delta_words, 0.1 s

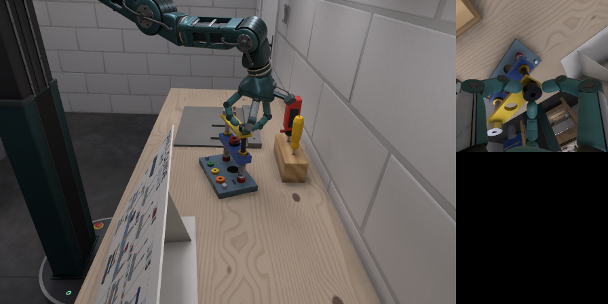R 54 361 735, -26 95 -15, -82 -30 -49, 37, tips 0 -27 135, 23 13 136, -23 13 136. Base. Camera 547, 2 51 86, 100 -4 0

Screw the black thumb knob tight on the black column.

R right 1 up 1 near 1 ccw 29 open 2t500499501i501501500m499501500 B500500500
